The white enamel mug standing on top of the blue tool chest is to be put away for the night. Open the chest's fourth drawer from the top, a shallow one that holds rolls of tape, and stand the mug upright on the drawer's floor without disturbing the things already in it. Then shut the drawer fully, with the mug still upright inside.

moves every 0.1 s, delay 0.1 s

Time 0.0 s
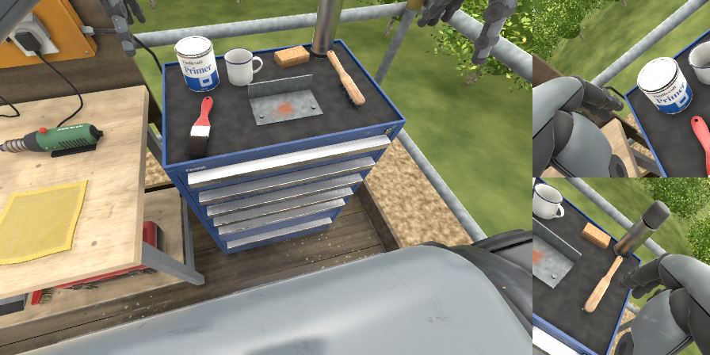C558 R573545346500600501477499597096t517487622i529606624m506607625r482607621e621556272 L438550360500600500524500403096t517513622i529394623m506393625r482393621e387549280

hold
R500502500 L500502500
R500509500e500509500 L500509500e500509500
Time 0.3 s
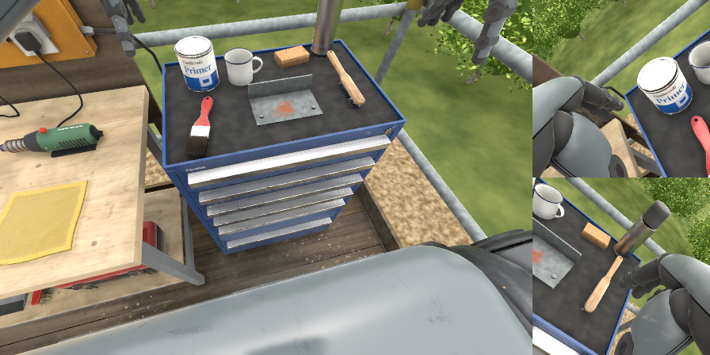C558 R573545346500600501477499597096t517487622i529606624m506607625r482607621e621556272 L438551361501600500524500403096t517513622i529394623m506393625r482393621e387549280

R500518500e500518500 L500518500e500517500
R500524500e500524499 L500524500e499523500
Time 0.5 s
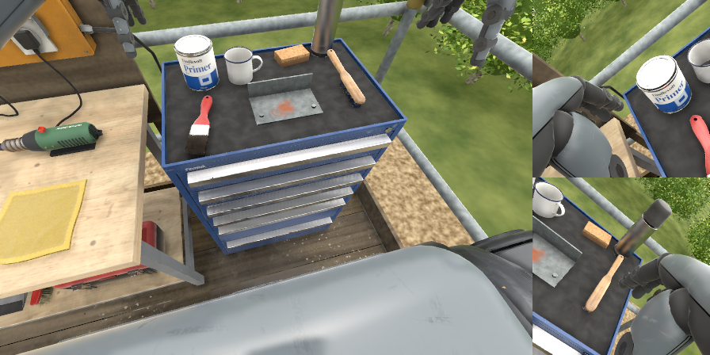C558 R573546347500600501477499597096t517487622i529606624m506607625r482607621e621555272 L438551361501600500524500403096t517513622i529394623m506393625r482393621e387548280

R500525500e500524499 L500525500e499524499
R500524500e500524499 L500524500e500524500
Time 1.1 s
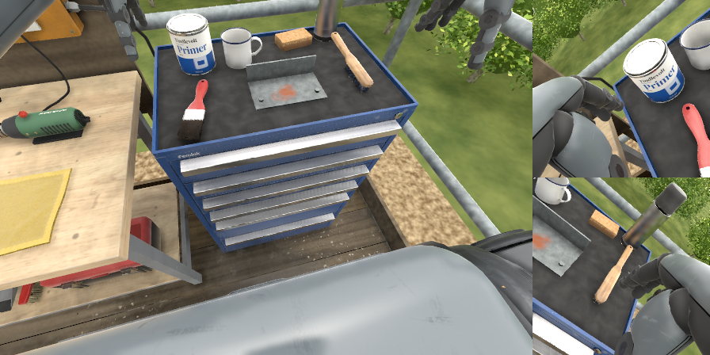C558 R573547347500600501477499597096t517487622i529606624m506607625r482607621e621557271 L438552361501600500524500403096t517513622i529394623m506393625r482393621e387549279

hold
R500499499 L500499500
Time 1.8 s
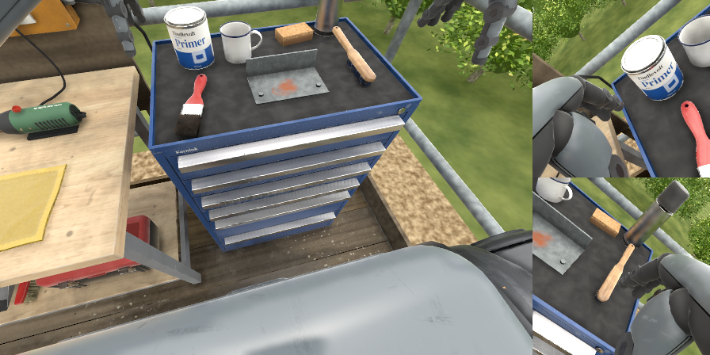C558 R573545346500600501477499597096t517487622i529606624m506607625r482607621e621556272 L438551361501600500524500403096t517513622i529394623m506393625r482393621e388549280

Rt558557488i503527483m500525493r499513495
Rt552582468i504532476m500533487r497528485
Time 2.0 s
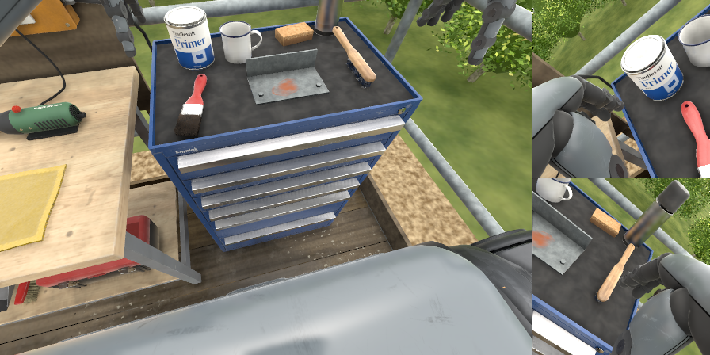C558 R573545346500600501477499597096t528493624i529609622m506609624r482608621e621556272 L438551361501600500524500403096t517513622i529394623m506393625r482393621e388549280

Rt513589453i503524481m500530484r497530480
Rt484566462m500521484
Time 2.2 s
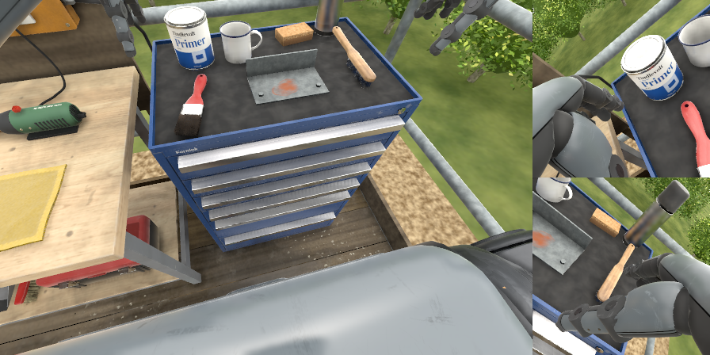C558 R573545346500600501477499597084t565522619i531622616m506624621r481615618e621556272 L438551361501600500524500403096t517513622i529394623m506393625r482393621e388549280

Rt480532482i501506494m500510492r499509492
Rt487510496i500502497m500503497
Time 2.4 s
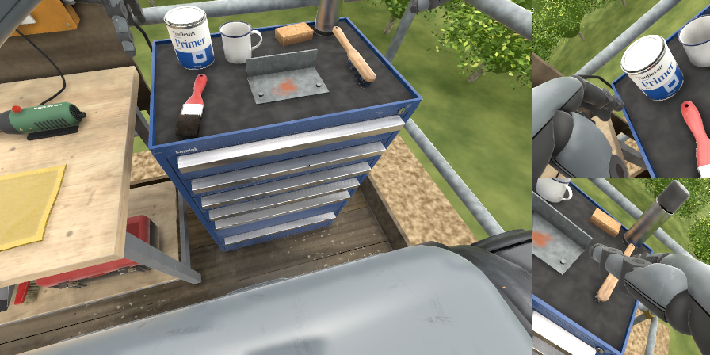C558 R573545346500600501477499597035t575590580i533637603m506646608r479639602e621556272 L438551361501600500524500403096t517513622i529394623m506393625r482393621e388549280

Rt498501500i498484508m500488508r500496504
Rt502498502i496459511m500464515r502477513
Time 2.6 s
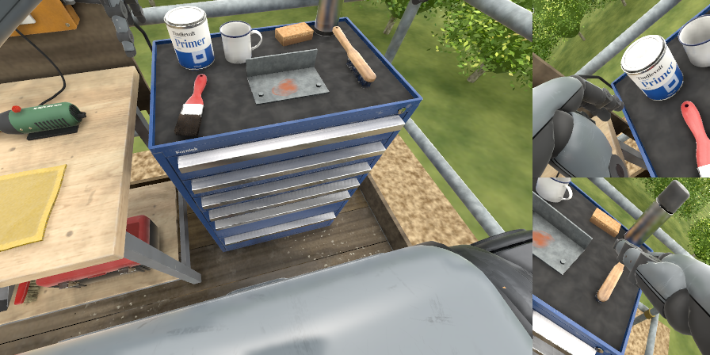C558 R573545346500600501477499597028t563600576i533639601m506650604r478642600e621556272 L438551361501600500524500403096t517513622i529394623m506393625r482393621e388549280

Rt502496503i495449503m500447508r504454512
Ri496461494m500453500r505450503
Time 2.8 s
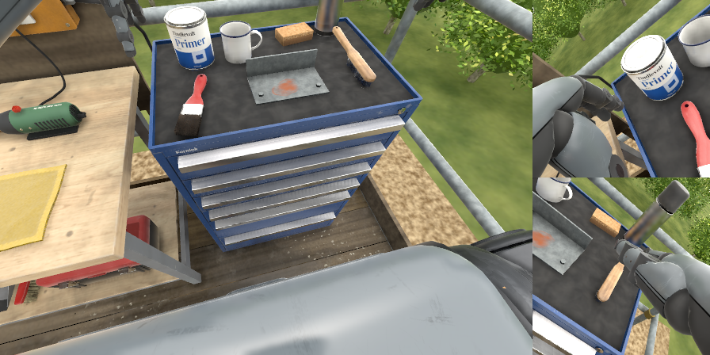C558 R573545346500600501477499597012t564599576i531620611m506635614r479634606e621556272 L438551361501600500524500403096t517513622i529394623m506393625r482393621e388549280

Rt500498502m500470492r503463494
Rt502498500
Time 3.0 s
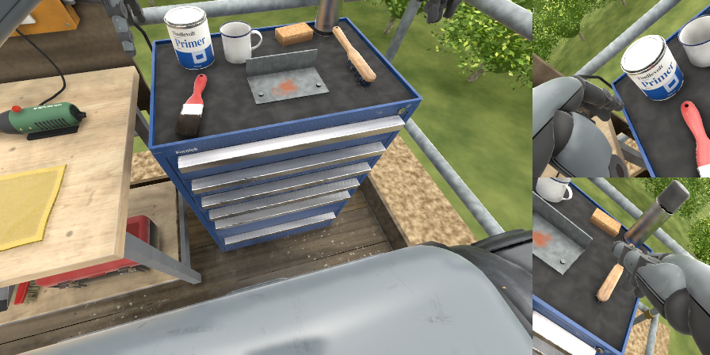C558 R573545346500600501477499597000t565597579i528587608m506598616r483598613e621556272 L438551361501600500524500403096t517513622i529394623m506393625r482393621e388549280

Rt503498500i500498499m500495497r501493496
Ri500498499m500497499r500495497
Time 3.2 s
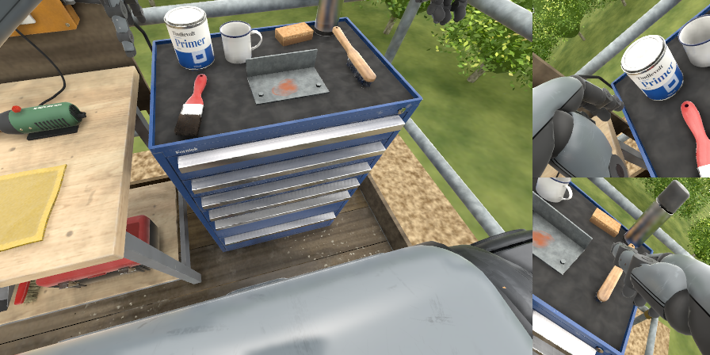C558 R573545346500600501477499597000t565596579i527582605m506586611r484582608e621556272 L438551361501600500524500403096t517513622i529394623m506393625r482393621e388549280

R499502500499503501500i500494496m500493495r501492494
R496505499498508503500t499500500i500493496m500493495r501493495
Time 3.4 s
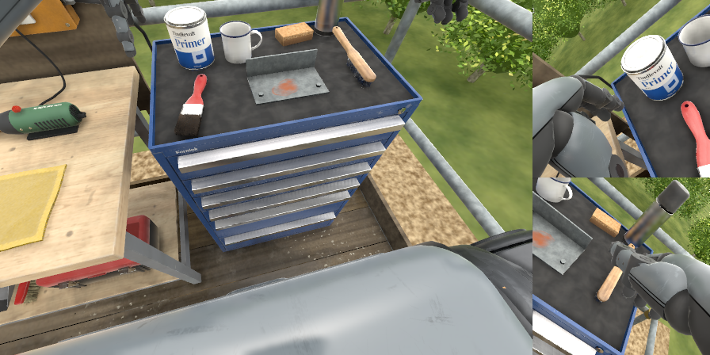C558 R573545346500600501477499597000t566595579i527581605m506585611r484580606e621556272 L438551361501600500524500403096t517513622i529394623m506393625r482393621e388549280

R494508498497512505500t497501500i500494496m500493496r500494496
R493510498496514507500t501500500i500497500m500497500r500497500
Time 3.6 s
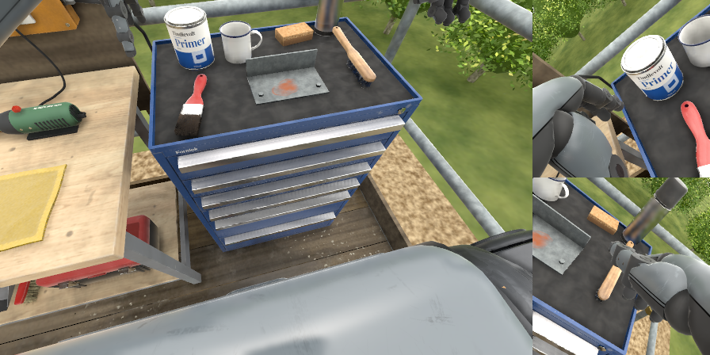C558 R572546346499600500480500598000t567595579i527578602m506581608r485575603e621556272 L438551361501600500524500403096t517513622i529394623m506393625r482393621e388549280

R492512498496516507500t501499500
R492512498496517507500
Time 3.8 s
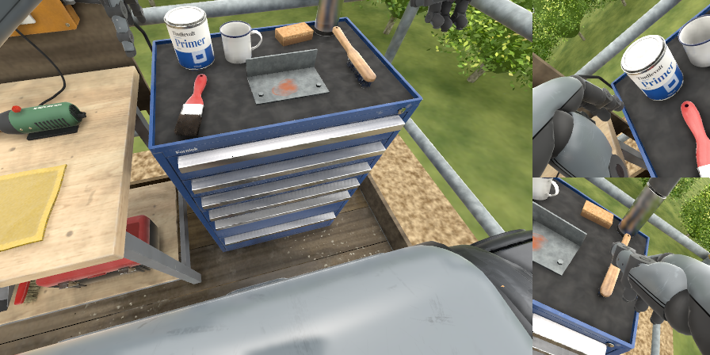C558 R571548346495600498490502599000t565596579i527574600m506577606r485572601e621557271 L438551361501600500524500403096t517513622i529394623m506393625r482393621e388549280

R492511498496517507500
R492511497495516507500
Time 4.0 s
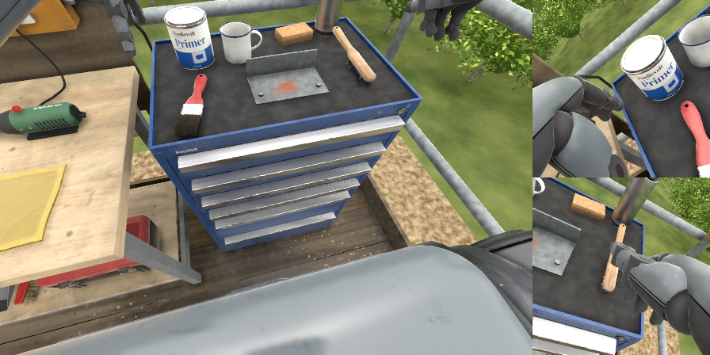C558 R568551345487599495505505600000t566595579i527573601m506577607r485571602e621557271 L438551361500600500524500403096t517513622i529394623m506393625r482393621e388549280

R492512497495516507500
R492512498496517507500
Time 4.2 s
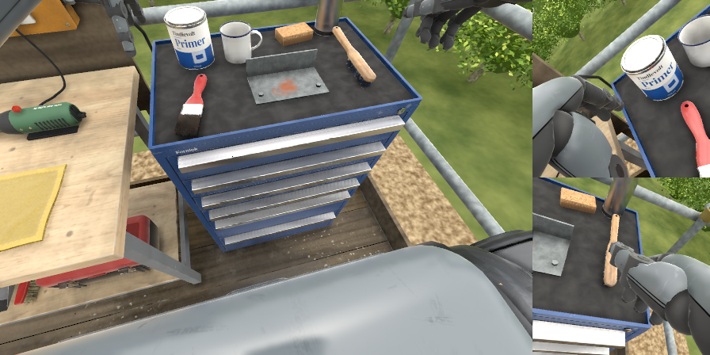C558 R566554345481598494517509598000t566595579i527573601m506577607r485571602e621557271 L438551361501600500524500403096t517513622i529394623m506393625r482393621e388549280

R493512498496517508500
R493512497496517508500
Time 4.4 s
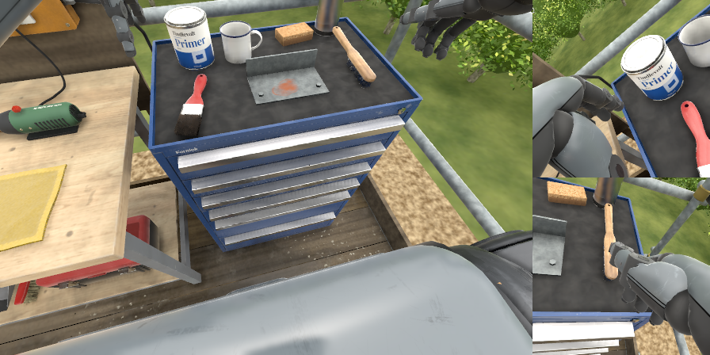C558 R564556344475597494529514595000t566595579i527573601m506577607r485571602e621557270 L438551361501600500524500403096t517513622i529394623m506393625r482393621e388549280

R493512497495517507500
R494512497495516507500
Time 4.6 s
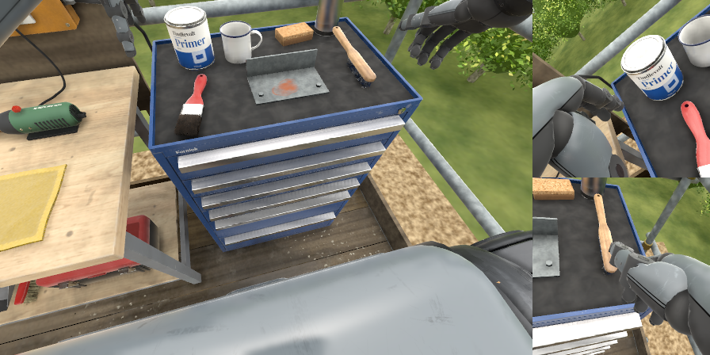C558 R563559344468595495539519590000t566595579i527573601m506577607r485571602e621558270 L438551361501600500524500403096t517513622i529394623m506393625r482393621e388549280

R493512497496516507500
R493513497496517507500
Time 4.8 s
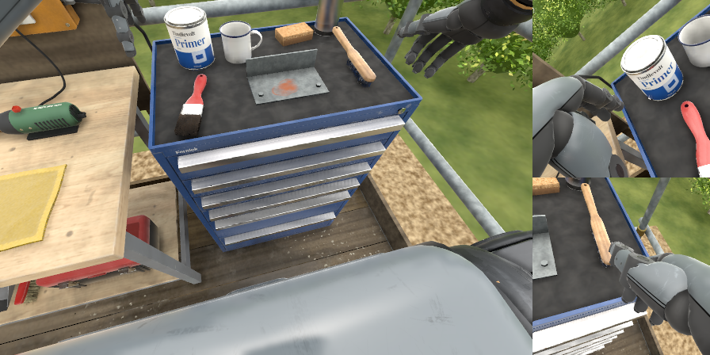C558 R561561344464593495547523585000t566595579i527573601m506577607r485571602e621558270 L438551361500600500524500403096t517513622i529394623m506393625r482393621e388549280

R494512497495517507500
R495512496495517507500
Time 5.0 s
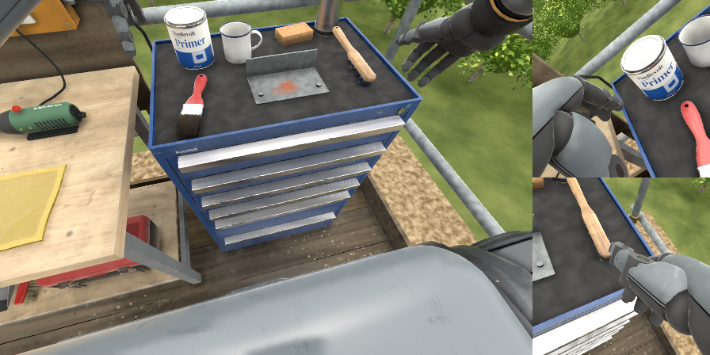C558 R559564343457590498558529576000t566595579i527573601m506577607r485571602e621558270 L438551361501600500524500403096t517513622i529394623m506393625r482393621e388549280

R495513496496516507500e501497495
R495514497496516507500e503491491
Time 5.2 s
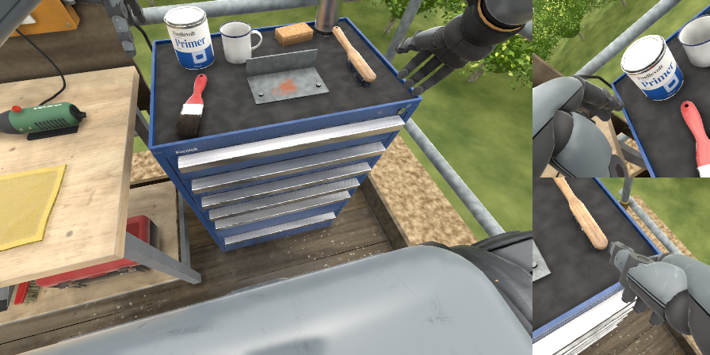C558 R558567342452588500565535567000t566595579i527573601m506577607r485571602e621558269 L438551361501600500524500403096t517513622i529394623m506393625r482393621e388549280

R495513496495517507500
R495513496495517507500
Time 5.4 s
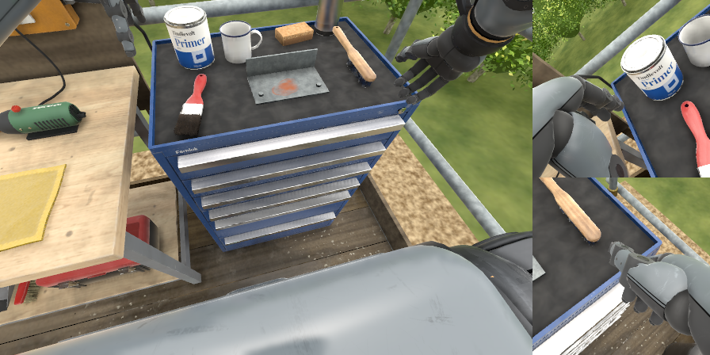C558 R557570342448585504571541558000t566595579i527573601m506577607r485571602e622557268 L438551361500600500524500403096t517513622i529394623m506393625r482393621e388549280

R495514497496517508500
R496515497496516508500
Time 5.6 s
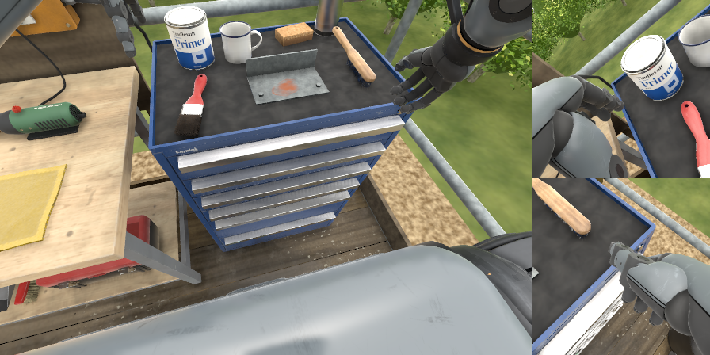C558 R556573341444582508575547546000t566595579i527573601m506577607r485571602e622557267 L438551361501600500524500403096t517513622i529394623m506393625r482393621e388549280

R496515496496516507500
R497516496496517507500
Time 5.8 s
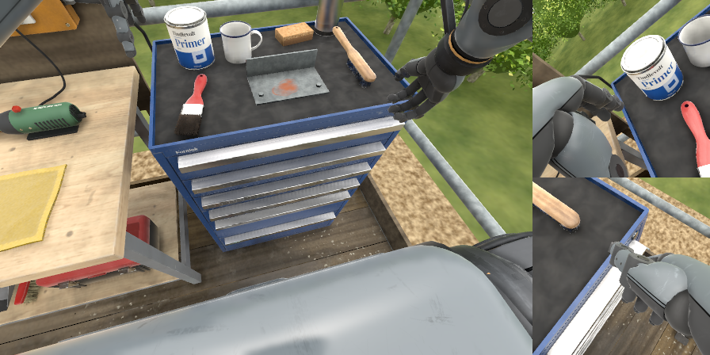C558 R554576340440579513577553536000t566595579i527573601m506577607r485571602e622558266 L438551361501600500524500403096t517513622i529394623m506393625r482393621e388549280

R497517496496517507500
R497518496496516508500
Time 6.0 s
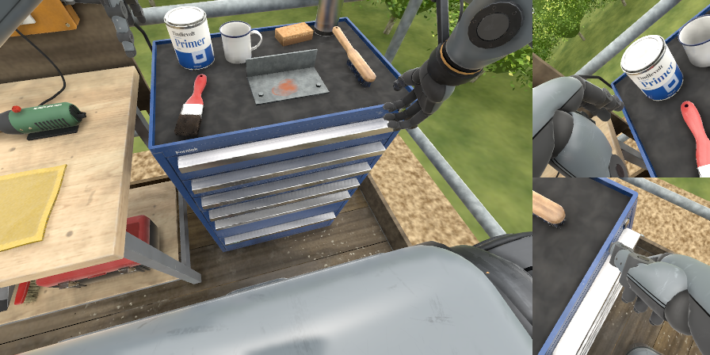C558 R554579340438576519578558524000t566595579i527573601m506577607r485571602e622560265 L438551361501600500524500403096t517513622i529394623m506393625r482393621e388549280

R498519496497516508500
R500520496497517508500
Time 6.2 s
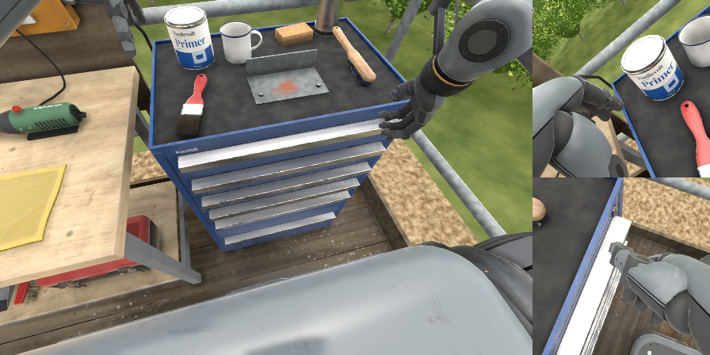C558 R553583339436573524577563513000t566595579i527573601m506577607r485571602e622562264 L438551361501600500524500403096t517513622i529394623m506393625r482393621e388549280

R500523495497517508500
R501526496498516509500
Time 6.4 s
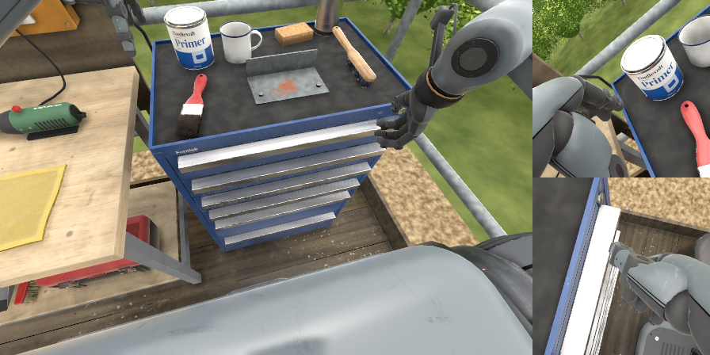C558 R553587339435569531573568502000t566595579i527573601m506577607r485571602e621566262 L438551361501600500524500403096t517513622i529394623m506393625r482393621e388549280

R502530496499516509500
R503534496501516510500
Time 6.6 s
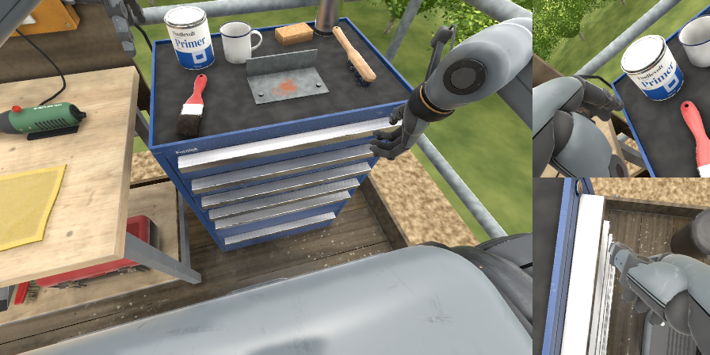C558 R553592338435567536570571494000t566595579i527573601m506577607r485571602e621570258 L438551361501600500524500403096t517513622i529394623m506393625r482393621e388549280

R503541496503516510500
R503546497504515510500
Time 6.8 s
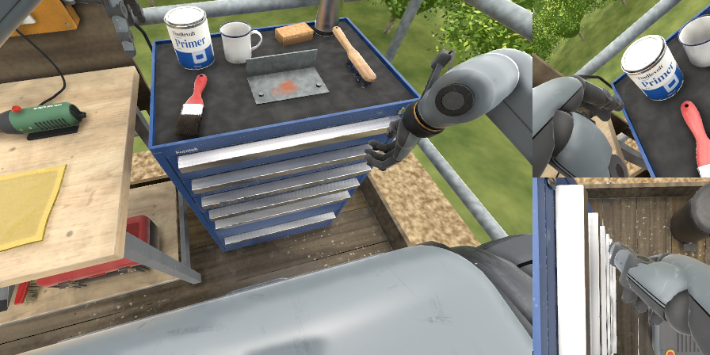C558 R554600338435560546561578484000t566595579i527573601m506577607r485571602e619575251 L438551361501600500524500403096t517513622i529394623m506393625r482393621e388549280

R503550497506514510500
R503553498508513510500
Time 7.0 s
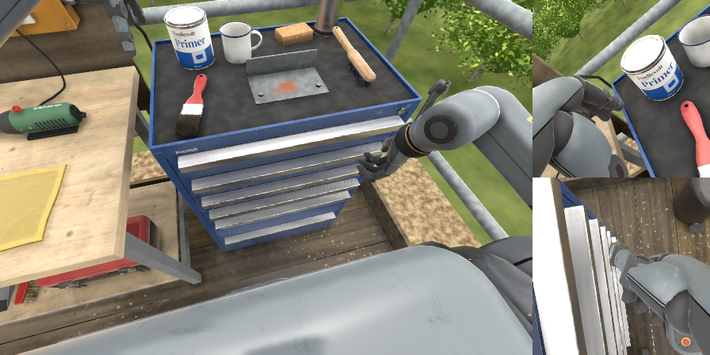C558 R554610338436554555553583480000t566595579i527573601m506577607r485571602e616581243 L438551361501600500524500403096t517513622i529394623m506393625r482393621e388549280

R501554499509513509500
R499556499509512509500
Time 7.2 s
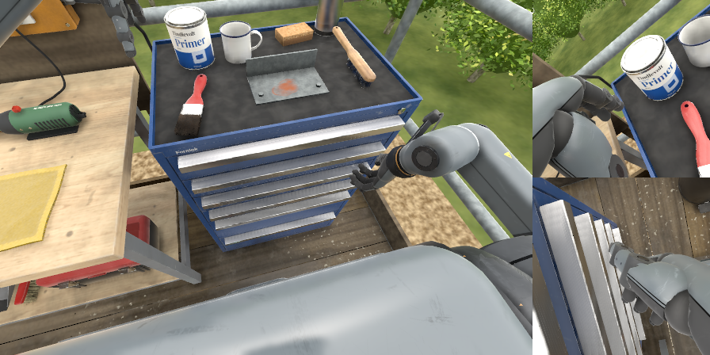C558 R555622337438545564544588481000t566595579i527573601m506577607r485571602e612585233 L438551361501600500524500403096t517513622i529394623m506393625r482393621e388549280

R498556500510512509500
R497556500510512509500e466525474
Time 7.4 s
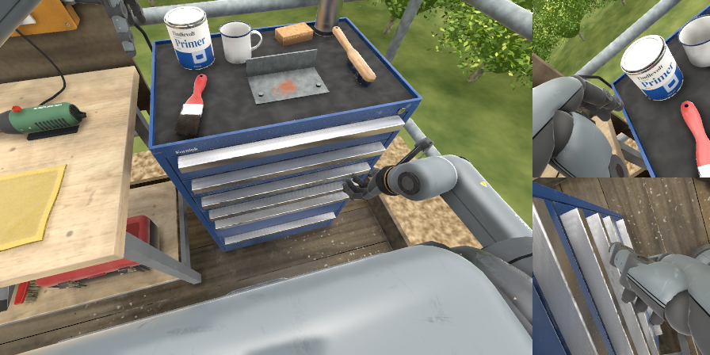C558 R555633338441536572536592483000t566595579i527573601m506577607r485571602e606590226 L438551361501600500524500403096t517513622i529394623m506393625r482393621e388549280

R494556500509512509500e461527479
R492557500509512509500e464525487
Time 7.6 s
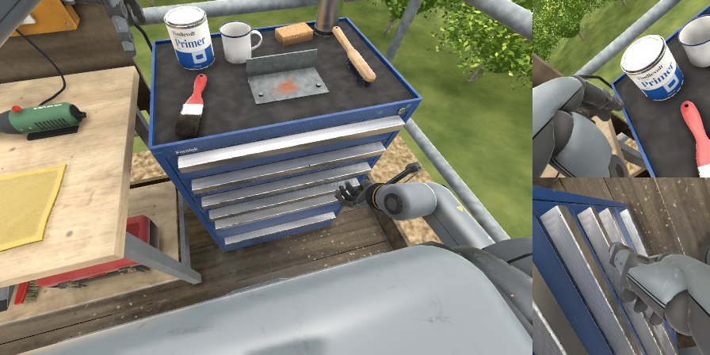C558 R554645338446526580528595488000t566595579i527573601m506577607r485571602e599595220 L438551361500600500524500403096t517513622i529394623m506393625r482393621e388549280

R491556500509512509500
R490557501509513510500
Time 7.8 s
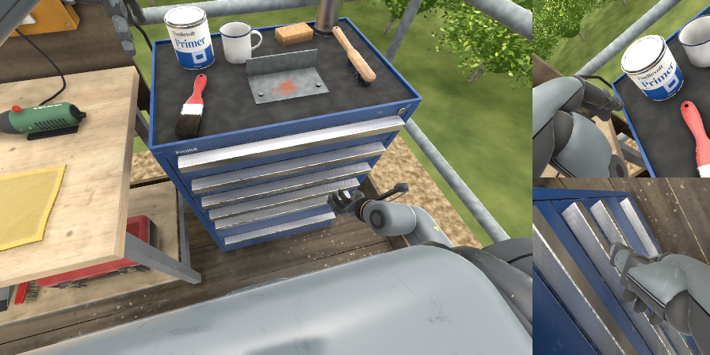C558 R553657338452517586521598492000t566595579i527573601m506577607r485571602e592600217 L438550361501600500524500403096t517513622i529394623m506393625r482393621e388549280

R489556501508513511500
R489554501507513510500
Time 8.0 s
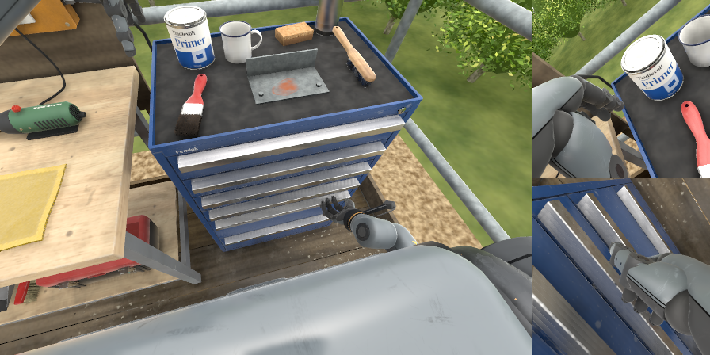C558 R551669338459507591513599498000t566595579i527573601m506577607r485571602e587604218 L438550361501600500524500403096t517513622i529394623m506393625r482393621e388549280

R491546501505511508500
R493534501504508506500
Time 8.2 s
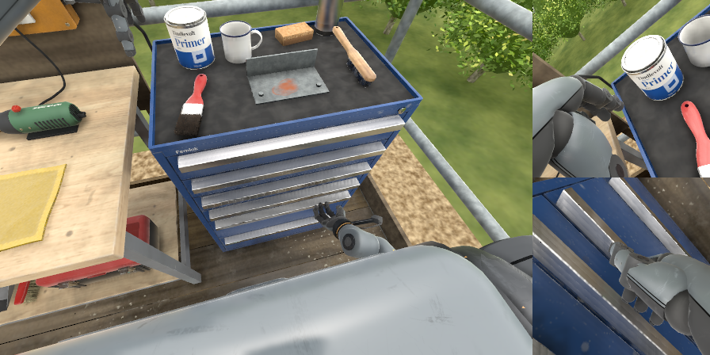C558 R549680339468499595504600503000t566595579i527573601m506577607r485571602e587607225 L438550361501600500524500403096t517513622i529394623m506393625r482393621e388549280

R496520500502505504500
R499508500
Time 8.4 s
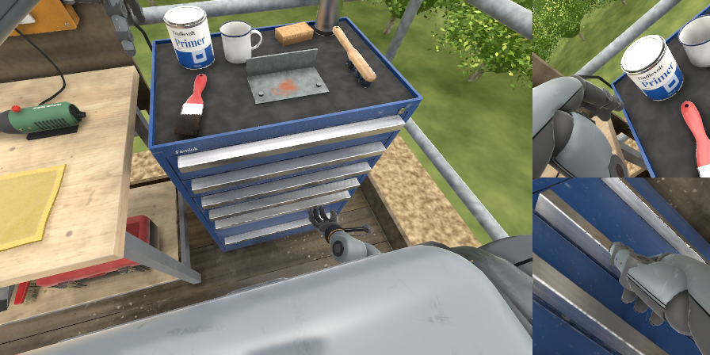C558 R547687339474494596500600506000t566595579i527573601m506577607r485571602e587610231 L438550361500600500524500403096t517513622i529394623m506393625r482393621e388549280

hold
hold
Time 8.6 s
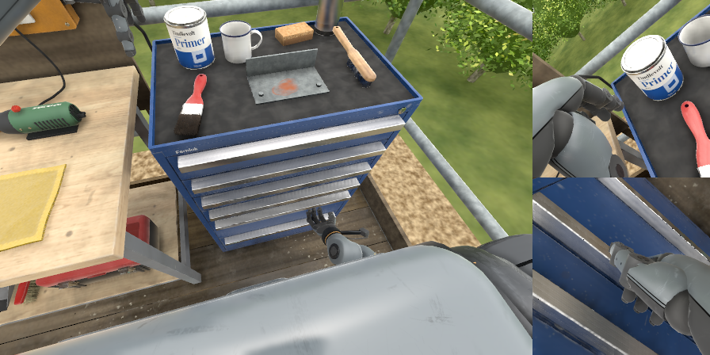C558 R547689339476493597498600507000t566595579i527573601m506577607r485571602e587611232 L438550361501600500524500403096t517513622i529394623m506393625r482393621e388549280

R500500501
R498503508
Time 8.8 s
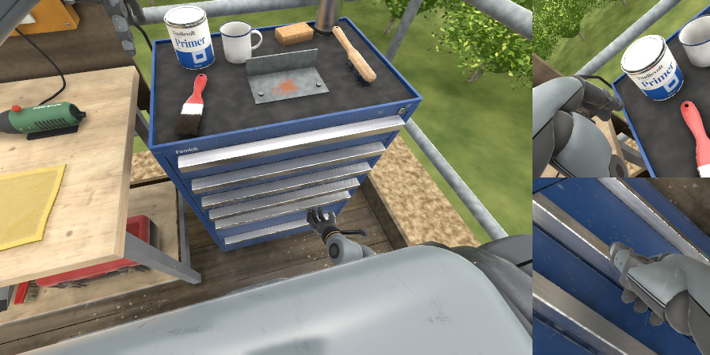C558 R547689339476493597498600507000t566595579i527573601m506577607r485571602e587611232 L438550361501600500524500403096t517513622i529394623m506393625r482393621e388549280

R496505515
R494503521
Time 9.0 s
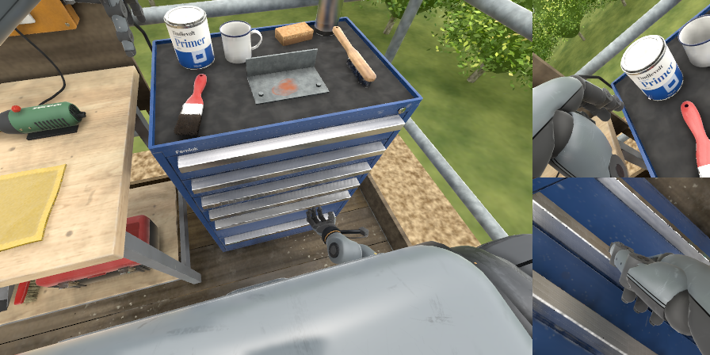C558 R547690340476493597498600507000t566595579i527573601m506577607r485571602e586611234 L438550361501600500524500403096t517513622i529394623m506393625r482393621e388549280

R493501524
R494500523
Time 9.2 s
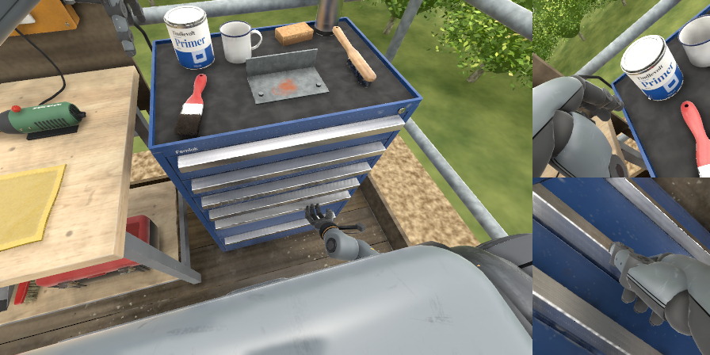C558 R546691343476493597498600507000t566595579i527573601m506577607r485571602e585613237 L438550361501600500524500403096t517513622i529394623m506393625r482393621e388549280

R495500519
R497498514
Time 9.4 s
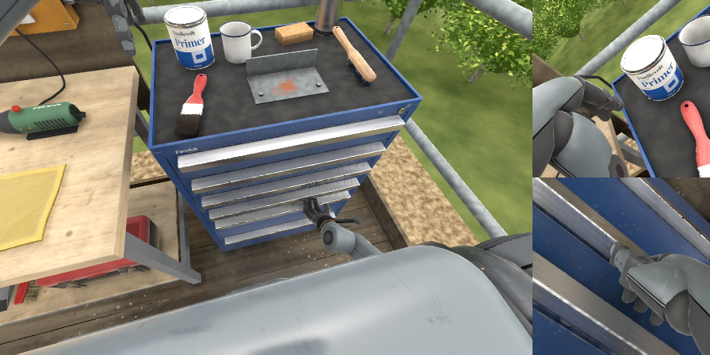C558 R544691350476493597498600507000t566595579i527573601m506577607r485571602e583615240 L438550361501600500524500403096t517513622i529394623m506393625r482393621e388549280

R498496509
R499491504
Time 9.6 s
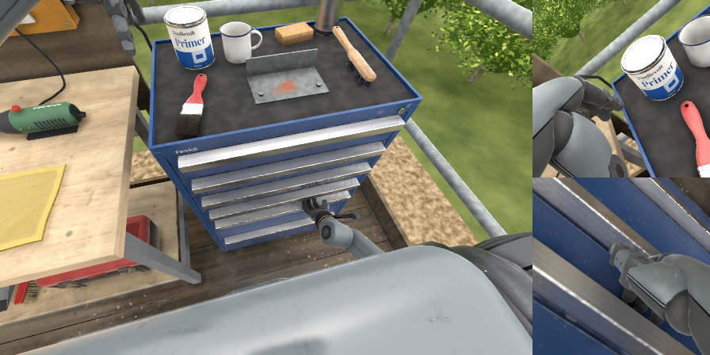C558 R543690353476493597498600507000t566595579i527573601m506577607r485571602e582616242 L438550361501600500524500403096t517513622i529394623m506393625r482393621e388549280

R500487501
R500486500
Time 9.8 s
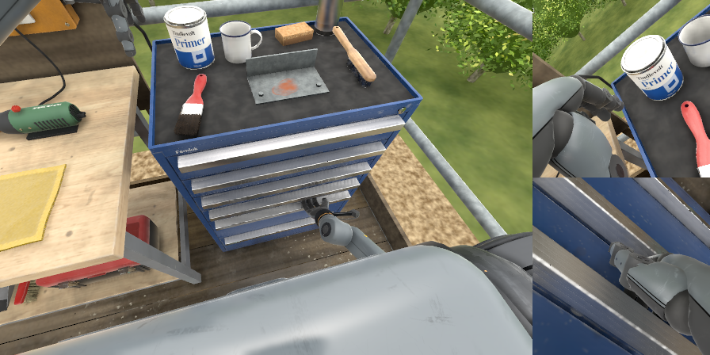C558 R543689354476493597499600506000t566595579i527573601m506577607r485571602e580616241 L438550361500600500524500403096t517513622i529394623m506393625r482393621e388549280

R501487499
R501492496
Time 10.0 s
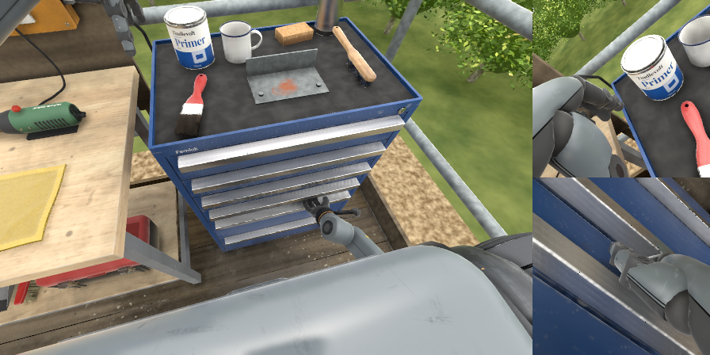C558 R543686354476494597499600506000t566595579i527573601m506577607r485571602e579616238 L438550361501600500524500403096t517513622i529394623m506393625r482393621e388549280

R502497493
R502499490
